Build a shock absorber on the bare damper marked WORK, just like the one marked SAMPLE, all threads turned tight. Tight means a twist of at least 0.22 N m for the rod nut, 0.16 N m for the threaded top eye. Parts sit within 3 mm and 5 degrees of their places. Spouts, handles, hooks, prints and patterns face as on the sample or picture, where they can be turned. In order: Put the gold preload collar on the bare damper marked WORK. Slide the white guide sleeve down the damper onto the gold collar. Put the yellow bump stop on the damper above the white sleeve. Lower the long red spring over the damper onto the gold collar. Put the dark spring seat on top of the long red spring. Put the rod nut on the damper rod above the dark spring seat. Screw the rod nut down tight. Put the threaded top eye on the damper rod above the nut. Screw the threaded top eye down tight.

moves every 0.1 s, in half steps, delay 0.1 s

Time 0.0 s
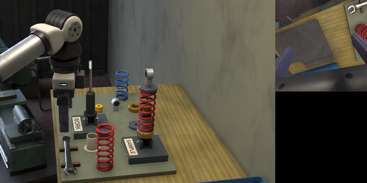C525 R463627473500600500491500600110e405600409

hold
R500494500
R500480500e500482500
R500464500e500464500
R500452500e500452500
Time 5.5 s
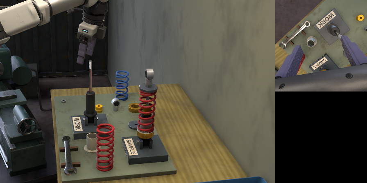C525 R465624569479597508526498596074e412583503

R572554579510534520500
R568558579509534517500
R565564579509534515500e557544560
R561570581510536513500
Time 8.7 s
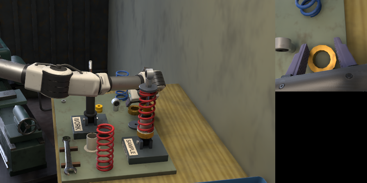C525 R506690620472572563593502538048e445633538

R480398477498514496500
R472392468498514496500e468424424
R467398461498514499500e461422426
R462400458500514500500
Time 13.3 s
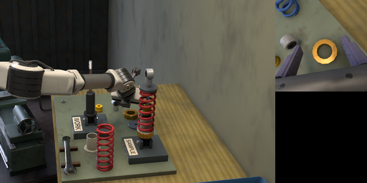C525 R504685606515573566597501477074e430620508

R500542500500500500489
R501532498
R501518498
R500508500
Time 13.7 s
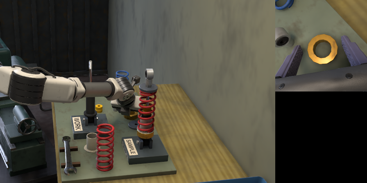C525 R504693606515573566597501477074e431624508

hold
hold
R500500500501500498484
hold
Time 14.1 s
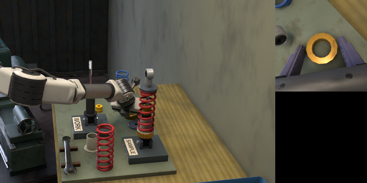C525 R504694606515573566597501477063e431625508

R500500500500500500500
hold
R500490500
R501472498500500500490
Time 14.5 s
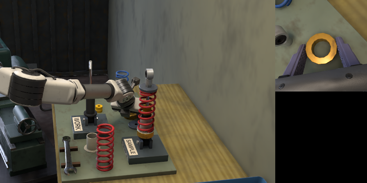C525 R504694606515573566597500477055e431625508

R498446496
R493420492497498500500e491442493
R488402486
R485394481
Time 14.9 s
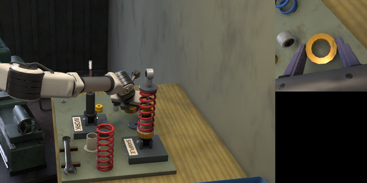C525 R503684606515574566597500478055e429619507

R481396475
R477396472
R472398468
R470400464
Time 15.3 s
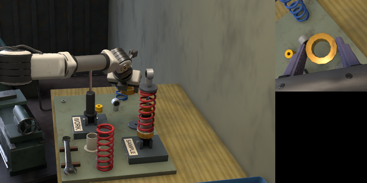C525 R500663601515574566598500478055e423606502

R467404461
R465406460
R461406459e449452478
R456408458e450470473
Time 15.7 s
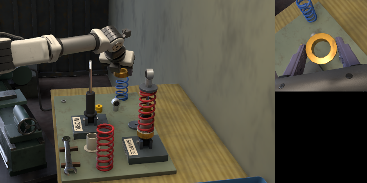C525 R493642593515574566598500478055e414597496

R448414459499498502500e451488469
R439422458e447498467
R430440460497500500500e443508463
R420464466e437514461
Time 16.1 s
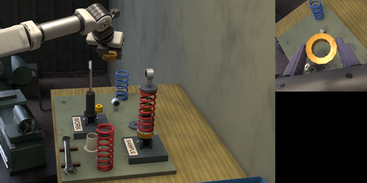C525 R482624585514574565598500479055e403592490

R428488475502500501500
R453508486504502501500
R478516496506502499500
hold
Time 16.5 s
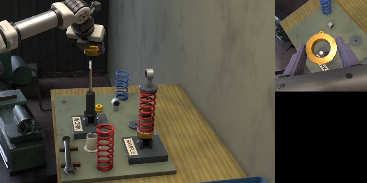C525 R468620579515574565597500478055e391595483

hold
hold
hold
R498518499
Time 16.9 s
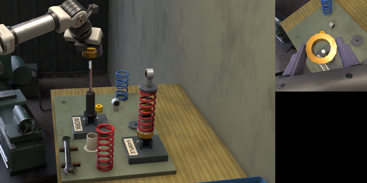C525 R468622579515573566597500477055e390596483

R498540499
R498568499
R500586500
R500598500
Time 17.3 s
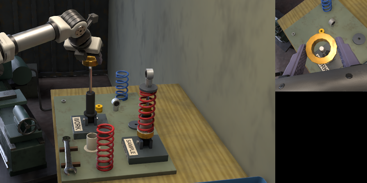C525 R467632579515573566597500477055e390600481

R499598502
R499588502e502530494
R500574500500500500500e502522497
R498554499e502520497
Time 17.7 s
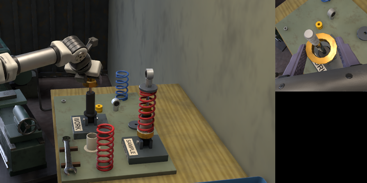C525 R468651579515573567597500477055e390608479

R498538499e501514498
R500532500e503510500
R500534500e503514500
R499536502
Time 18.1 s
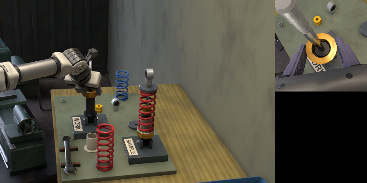C525 R467659579515573567597500477055e391611479

R500538500
R500538500
R500540500
R499540502
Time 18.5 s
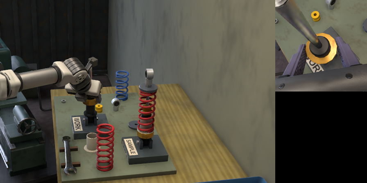C525 R467667579515573566597500477055e391615479

R499540502
R499534502
R499530502
R499516502
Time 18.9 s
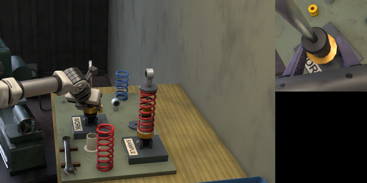C525 R468675579516573566597500477055e392618479

hold
R499500502
hold
hold
R499502502
R499504502
hold
hold
R500500500
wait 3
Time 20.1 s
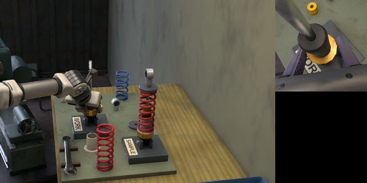C525 R467677579515573566597500477055e392620479

R500500500500500500520
hold
hold
hold
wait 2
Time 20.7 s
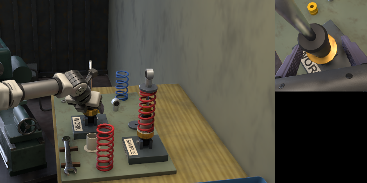C525 R467677579515573566597500477075e392620479

R499496494500502500500
R497488478500508500500
R497476455500518500500
R500462429500528500500
R506458411499536502481
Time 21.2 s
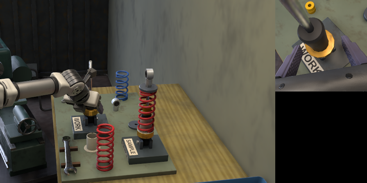C525 R467674574519573565596500471075e388617477

R517468404499540502500
R523490409499540502500
R526516421499538502500
R523534442497534500500
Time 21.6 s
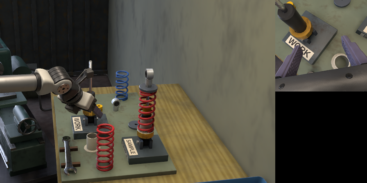C525 R470668556535574558585501447075e373610474

R515536468498524499500
R505528487500514500500
R502516497500506500500
hold
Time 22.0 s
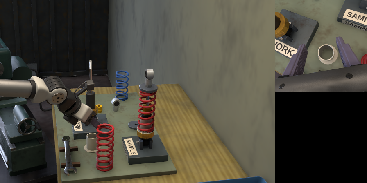C525 R473674548545574550574501433056e371607475

hold
hold
R498516499
R500534497
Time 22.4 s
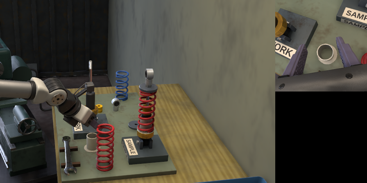C525 R473675547545574549573500432056e371606475

R500550497
R500556497500502500489
R500550497
R500536497500500500500
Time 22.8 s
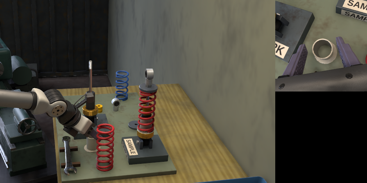C525 R473684547546574549573500432056e373610474

R500520500
R500506500
hold
R500498500500500500487
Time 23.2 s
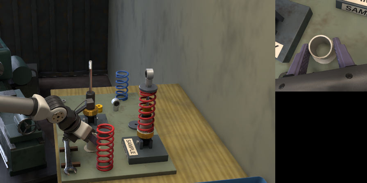C525 R473689547546574549573500432045e374612474

R500500500
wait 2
R500498500500500500492
R500482500
R500460500
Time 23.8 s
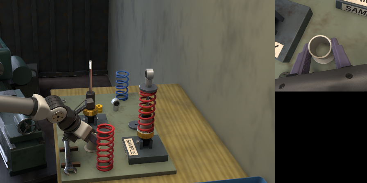C525 R473689547545574549573500432037e374612474

R499430502
R498408506
R498396509
R499394514500500500500
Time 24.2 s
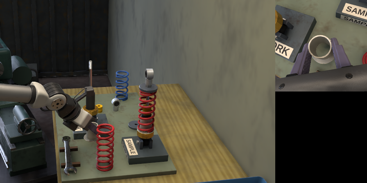C525 R473676547546574549573500432037e371606475

R497394520
R495394526
R494396533e496464512
R495398539e504478508
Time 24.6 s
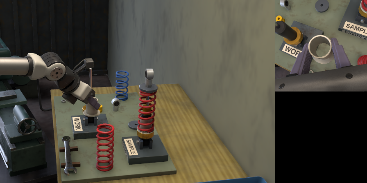C525 R472654551546574549573500432037e368596477

R496400545e513490505
R495402549e522496504
R493406555e532502505
R492412559e537492508
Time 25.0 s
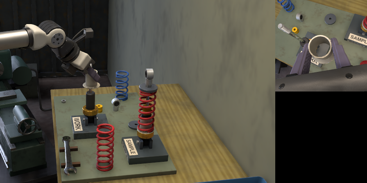C525 R471633560545574549573500432037e370592479

R493430568501498498500e547494511
R495452572502496497500e550494514
R497486556501500498500e544506509
R497508533499502502500e533514503
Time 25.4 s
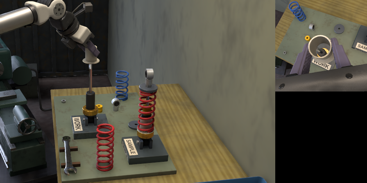C525 R469619572545574550574500433037e379591481

R497512513e520514500
R500506503e507506501
hold
hold
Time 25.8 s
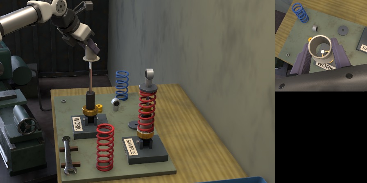C525 R469620578545574549573500432037e383593481

R496518502
R495538503
R495564503500502500500
R499582502
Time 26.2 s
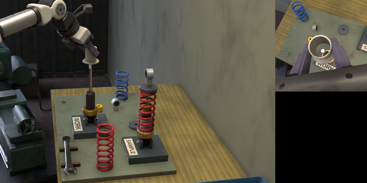C525 R468623578545574549573500432037e383594481

R499594502
R499594502
R499582502
R500568500
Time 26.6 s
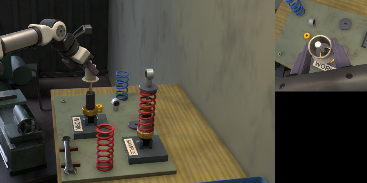C525 R468641579546574549573500431037e383599480

R498550499
R498536499
R500530500
R500534500
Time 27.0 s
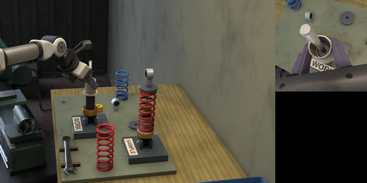C525 R468653578546574549573500431037e384602479

R499538502
R499538502
R499538502
R499538502
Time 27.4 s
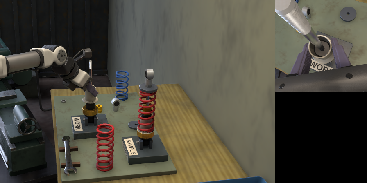C525 R468660578546574548573500431037e386605479

R499534502
R499528502500498500500
R499518502
hold
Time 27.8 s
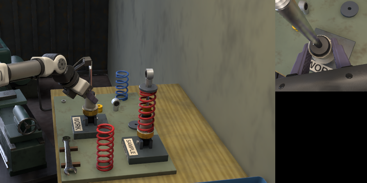C525 R468666578546574548573500431037e387609478

hold
R502500501500500500500
hold
hold
hold
R500500500
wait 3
R500500500500500500520
hold
hold
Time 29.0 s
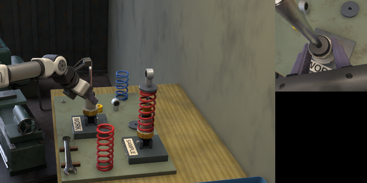C525 R468667578546574549573500432037e387609478

hold
hold
hold
hold
R500490500499502502500
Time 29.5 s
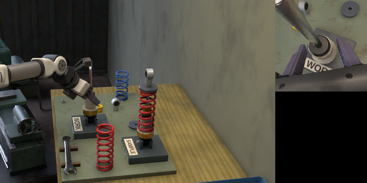C525 R468667578546574549573500432057e387609478

R498474499496506505500
R500446497494510505500
R505418497491514508500
R513402503490514510500
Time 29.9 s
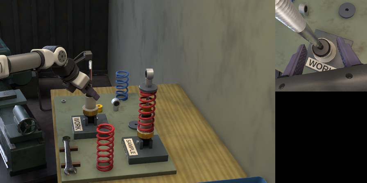C525 R468659578546577545570500428057e387604479

R523396513490514513489e538456530
R534406531491512511500e570486537
R543422552491512511500e596496549
R535456575493512509500e606498562
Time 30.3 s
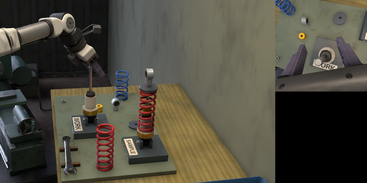C525 R473639582543583535563500422057e394595485

R519494593494514505500e600494570
R502530598497516500500e591510566
R491558589500518500500e576512562
R486580573501518498500e559512554
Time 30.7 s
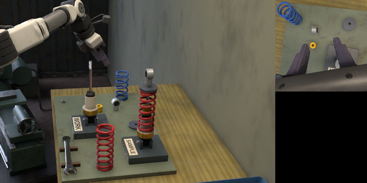C525 R476639601543586528554500416046e415594499

R487594556500520500500e552512551
R490604538500520500500
R495610526500520500500
R495610516502520501500
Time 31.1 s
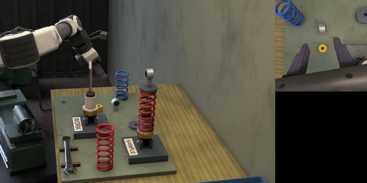C525 R474659611547586521542500409046e426598509

R497604510500518503500
R499586504499514502500
R499560502499510502500
R498532499500506500500
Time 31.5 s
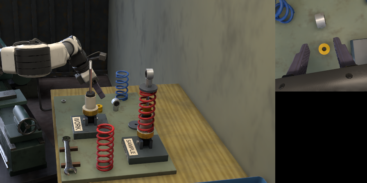C525 R474679613548587515531500405046e434607516

hold
R500502500
hold
hold
R500508500
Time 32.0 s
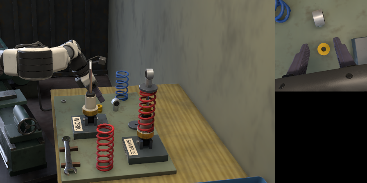C525 R474682613548586515529500404046e435610517

R498522499
R496538499
R496548499500500500489
R496546499
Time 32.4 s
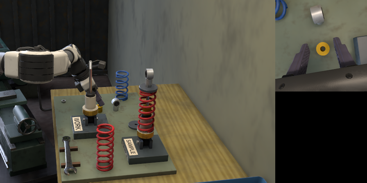C525 R473687613548587515529500404046e435612517

R498536499e505516506
R498522499
hold
R499502502
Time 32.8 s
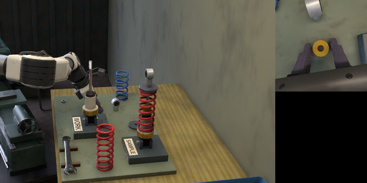C525 R473694613548586515529500404035e436616518

R500498500500500500484
hold
R500500500
R500488500
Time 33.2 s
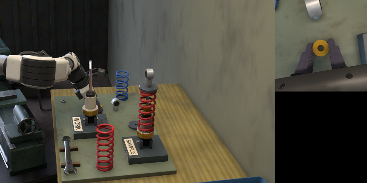C525 R473694613548586515529500404027e436616518

R500470500
R500440497500500500490
R501416493499502502500
R501398486
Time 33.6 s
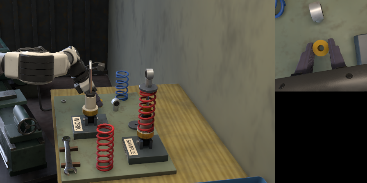C525 R473685613548586515529500404027e435613517

R499392482
R497392475
R496394469
R497396462
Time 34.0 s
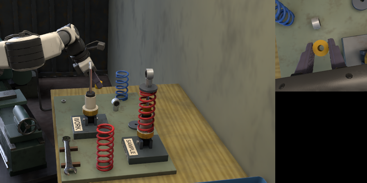C525 R472663608548587514529500404027e430601512

R496398454e458488457
R495402448e459500455
R494406442
R494406439
